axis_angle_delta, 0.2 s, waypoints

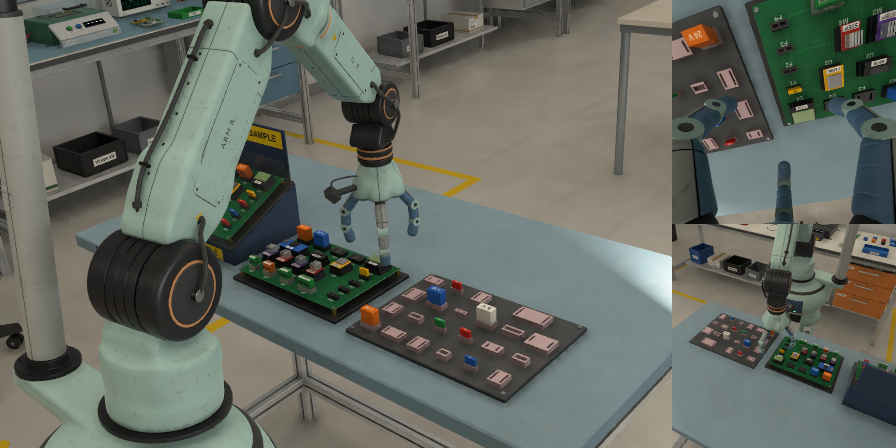R 486 105 87, 1 0 -100, 71 71 1, 111, tips 0 -66 147, 55 32 147, -54 32 147. Base. Camera -464 -789 740, 62 66 -43, 69 -71 -9

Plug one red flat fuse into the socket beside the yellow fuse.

position: 1.6 -4.0 0.0; rotation: 0.00 -0.01 -1.00 14.2; gripper: 9.4; thumb: 0.0 0.6 0.0; index: -1.0 -0.6 0.0; middle: 1.0 -0.6 0.0
base: 0.0 0.0 0.0
